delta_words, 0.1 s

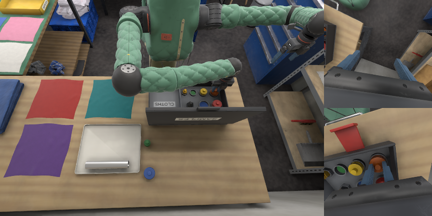R 360 779 488, 0 100 0, 100 0 2, 24. L 659 591 568, 0 100 0, 98 0 22, 100. Base. Camera 825, 4 91 42, 100 -4 0

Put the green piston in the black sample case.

R up 7 open 10 L right 0
